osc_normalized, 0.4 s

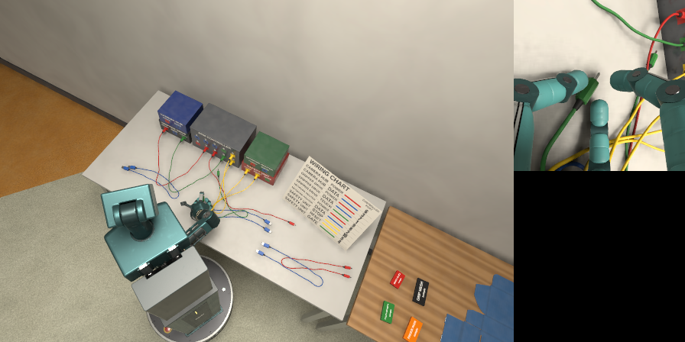R 286 -305 829, 68 -48 -56, -27 -87 41, 25, tips 0 -21 152, 18 10 152, -18 10 152. Base. Camera -364 -35 2449, 34 -33 -88, -58 -81 8

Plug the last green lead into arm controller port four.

[-0.009, 0.002, -0.060, 0.000, 0.000, 0.000, 0.66, 0.000, 0.000, 0.000, 0.000, 0.000, 0.000, 0.000, 0.000, 0.000, 0.000, 0.000, 0.000]
